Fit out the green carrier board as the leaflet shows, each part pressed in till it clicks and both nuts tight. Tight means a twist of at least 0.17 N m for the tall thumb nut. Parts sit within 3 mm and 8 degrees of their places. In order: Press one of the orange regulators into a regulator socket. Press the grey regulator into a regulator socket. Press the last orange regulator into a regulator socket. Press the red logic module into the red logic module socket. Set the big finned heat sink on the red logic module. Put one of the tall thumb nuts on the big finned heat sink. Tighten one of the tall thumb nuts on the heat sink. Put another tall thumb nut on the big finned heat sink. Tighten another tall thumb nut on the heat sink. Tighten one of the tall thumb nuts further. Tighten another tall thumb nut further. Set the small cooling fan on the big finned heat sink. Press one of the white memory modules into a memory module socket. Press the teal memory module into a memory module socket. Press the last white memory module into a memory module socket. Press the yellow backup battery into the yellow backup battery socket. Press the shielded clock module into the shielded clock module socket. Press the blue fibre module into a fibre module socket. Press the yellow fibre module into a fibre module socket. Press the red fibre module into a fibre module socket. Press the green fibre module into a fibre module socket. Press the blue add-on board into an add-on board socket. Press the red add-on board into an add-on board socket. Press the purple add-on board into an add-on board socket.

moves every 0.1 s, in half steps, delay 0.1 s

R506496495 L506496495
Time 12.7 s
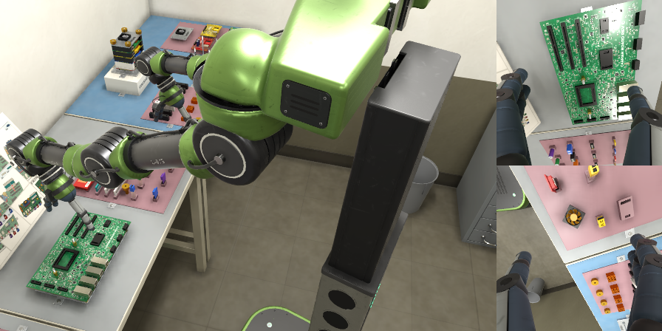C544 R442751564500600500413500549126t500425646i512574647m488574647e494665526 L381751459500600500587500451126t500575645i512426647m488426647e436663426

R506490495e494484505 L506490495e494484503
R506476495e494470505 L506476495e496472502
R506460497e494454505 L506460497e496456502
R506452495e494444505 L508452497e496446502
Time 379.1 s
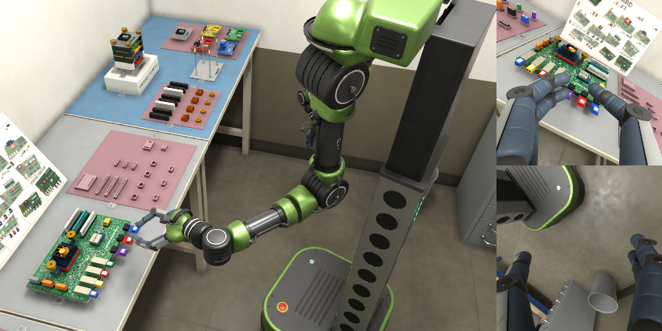C544 R584828619512595471454531583126t500425646i512574647m488574647e593719594 L434747444406534507495468595023t500520645i512480647m488480647e559727470

L500500498
hold
hold
hold
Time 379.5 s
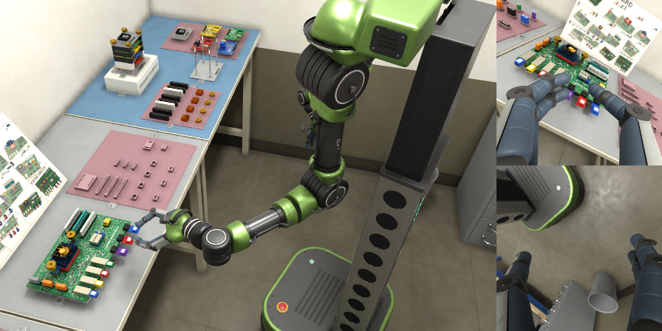C544 R584828619512595471454531583126t500425646i512574647m488574647e593719594 L433748443406534507495468595023t500520645i512480647m488480647e559727470

done
